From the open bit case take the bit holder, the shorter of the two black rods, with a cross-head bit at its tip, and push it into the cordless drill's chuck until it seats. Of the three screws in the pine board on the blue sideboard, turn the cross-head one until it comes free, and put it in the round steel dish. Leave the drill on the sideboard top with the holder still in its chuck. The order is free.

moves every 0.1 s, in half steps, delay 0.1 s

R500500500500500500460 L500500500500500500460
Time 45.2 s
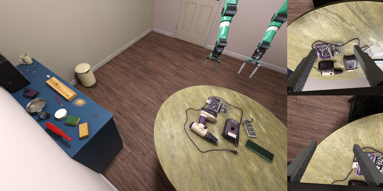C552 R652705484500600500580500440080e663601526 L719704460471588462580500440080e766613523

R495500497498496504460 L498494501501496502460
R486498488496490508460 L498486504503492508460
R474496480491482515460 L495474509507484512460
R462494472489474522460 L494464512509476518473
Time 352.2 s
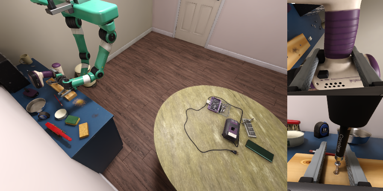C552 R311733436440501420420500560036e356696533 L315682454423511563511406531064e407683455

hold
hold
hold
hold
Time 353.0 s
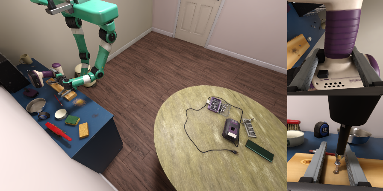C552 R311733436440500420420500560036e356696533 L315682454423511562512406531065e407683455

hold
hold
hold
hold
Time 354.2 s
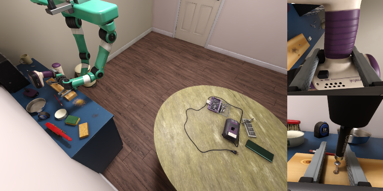C552 R311733436440500420420500560036e356696533 L315682454423511562512406531065e407683455

hold
hold
hold
hold
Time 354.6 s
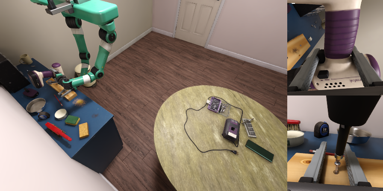C552 R311733436440500420420500560036e356696533 L315682454423511562512406532065e407683455

hold
hold
hold
hold
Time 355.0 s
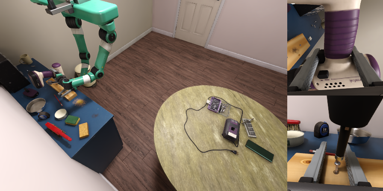C552 R311733436440500420420500560036e356696533 L315682454423511562512406532065e407683455

hold
hold
hold
hold
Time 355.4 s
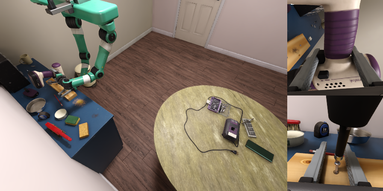C552 R311733436440500420420500560036e356696533 L315682454423511562512406532064e407683455

hold
hold
hold
hold
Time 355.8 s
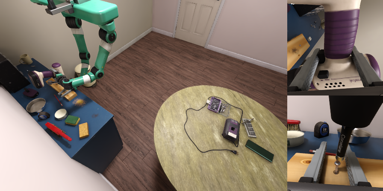C552 R311733436440500420420500560036e356696533 L315682454423511562512406531065e407683455

hold
hold
hold
hold
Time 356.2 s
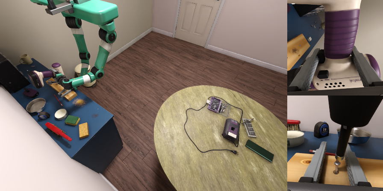C552 R311733436440500420420500560036e356696533 L315682454423511562512406532065e407683455

hold
hold
hold
hold
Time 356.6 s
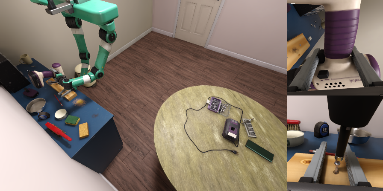C552 R311733436440500420420500560036e356696533 L315682454423511563512406531065e407683455

hold
hold
hold
hold
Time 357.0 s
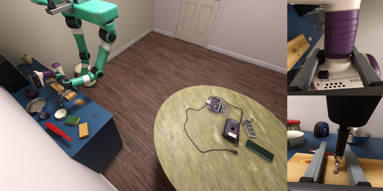C552 R311733436440500420420500560036e356696533 L315682454423511562512406531065e407683455

hold
hold
hold
hold
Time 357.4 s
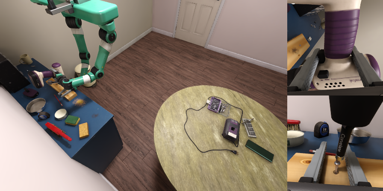C552 R311733436440500420420500560036e356696533 L315682454423511562512406531065e407683455

hold
hold
hold
hold
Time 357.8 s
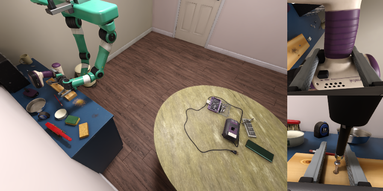C552 R311733436440500420420500560036e356696533 L315682454423511562512406531065e407683455

hold
hold
hold
hold
